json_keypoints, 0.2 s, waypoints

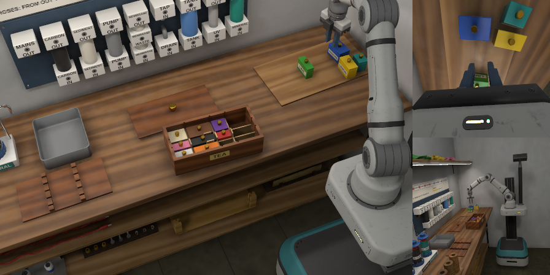R -126 -607 133, -1 0 -100, -26 96 0, 25. Base. Camera 822 657 1463, -20 -59 -78, -93 36 -3
{"arm": {"points": [-125.0, -607.3, 253.0, -120.3, -629.2, 132.9, -132.3, -585.4, 133.0]}, "base": [0.0, 0.0, 0.000]}

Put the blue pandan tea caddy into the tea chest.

{"arm": {"points": [-173.0, -628.3, 248.1, -169.7, -650.3, 128.0, -176.8, -605.4, 128.2]}}
